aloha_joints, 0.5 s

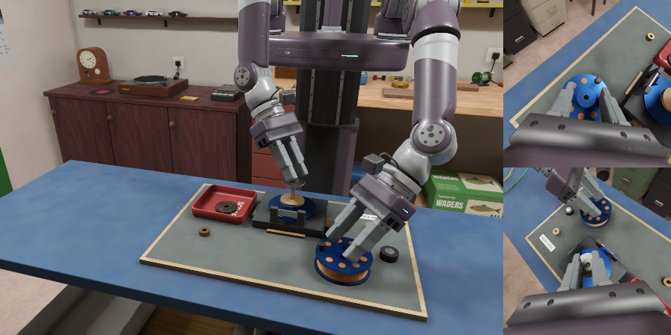R joints -11 44 41 82 122 31 18, 502 -2 121, 37 52 -77, 81 -58 -1, 20. L joints 4 75 30 37 67 37 64, 635 109 63, 36 -53 -77, -83 -56 1, 48. Torso joints 893. Base. Camera 1166 93 441, -87 -25 -42, -28 96 1
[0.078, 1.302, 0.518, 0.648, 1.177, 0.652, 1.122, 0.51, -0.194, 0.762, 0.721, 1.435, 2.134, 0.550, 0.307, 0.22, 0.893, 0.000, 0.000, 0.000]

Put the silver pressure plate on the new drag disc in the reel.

[0.078, 1.308, 0.518, 0.643, 1.180, 0.651, 1.118, 0.51, -0.195, 0.790, 0.734, 1.406, 2.154, 0.557, 0.284, 0.17, 0.893, 0.000, 0.000, 0.000]
